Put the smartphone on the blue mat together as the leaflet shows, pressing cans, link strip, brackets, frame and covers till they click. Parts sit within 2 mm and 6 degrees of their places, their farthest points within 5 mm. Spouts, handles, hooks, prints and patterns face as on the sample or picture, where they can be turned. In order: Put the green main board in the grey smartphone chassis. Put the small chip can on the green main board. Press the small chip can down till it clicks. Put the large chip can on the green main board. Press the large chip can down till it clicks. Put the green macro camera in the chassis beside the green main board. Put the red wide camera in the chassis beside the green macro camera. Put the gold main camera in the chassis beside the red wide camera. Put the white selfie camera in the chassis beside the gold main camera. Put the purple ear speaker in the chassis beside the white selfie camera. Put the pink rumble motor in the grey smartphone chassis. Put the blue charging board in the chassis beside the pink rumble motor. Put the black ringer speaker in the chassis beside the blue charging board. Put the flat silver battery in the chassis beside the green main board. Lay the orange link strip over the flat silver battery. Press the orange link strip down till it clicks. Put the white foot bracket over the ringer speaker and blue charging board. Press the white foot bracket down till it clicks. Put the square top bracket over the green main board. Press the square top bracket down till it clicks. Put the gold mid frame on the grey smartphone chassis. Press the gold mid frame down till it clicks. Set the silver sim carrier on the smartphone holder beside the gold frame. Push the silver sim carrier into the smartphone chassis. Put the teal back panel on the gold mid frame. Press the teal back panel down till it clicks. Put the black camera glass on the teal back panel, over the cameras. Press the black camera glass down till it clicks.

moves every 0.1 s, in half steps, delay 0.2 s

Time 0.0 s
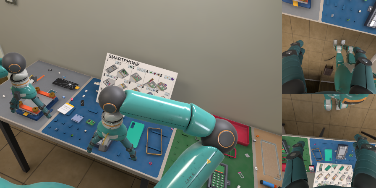C540 R491648351500600499402500519126t500425646i512574647m488574647e563604339 L402659401500600500598500481126t500575645i512426647m488426647e340618363

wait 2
L504502498498500499500
L507504495498500496500
L512504491495500493500
L517506487492502491500
L522508482490502490500
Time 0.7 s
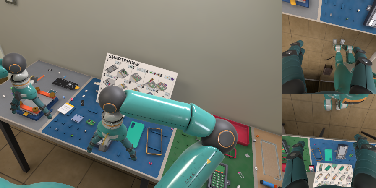C540 R491648351500600499402500519126t500425646i512574647m488574647e563604339 L404660400503600498598497481126t500575645i512426647m488426647e339618363

L526510478487500486500
L531508474484500484500e499498497
L535508472483500481500e499498497
L541504468481498477500e498500499
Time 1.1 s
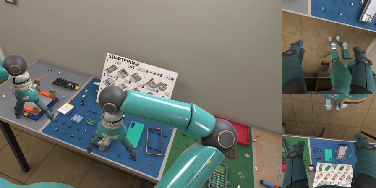C540 R491648351500600499402500519126t500425646i512574647m488574647e563604339 L410662395513598488597485481126t500575645i512426647m488426647e339618364

L545502466477496475500e498502499
L546500464475494474500e498504499
L550494462474492473500e497506501
L553488464471490470500e497504501
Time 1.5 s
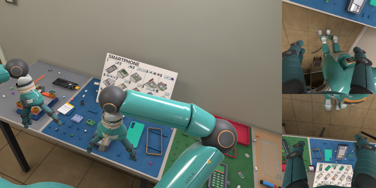C540 R491648351500600499402500519126t500425646i512574647m488574647e563604339 L422662386533590471592462490126t500575645i512426647m488426647e339619363

L557484466470488469500e498502499
L557476468467484469500e498502499
L556470475465480468500e497508501
L556464483462476466500e497504498
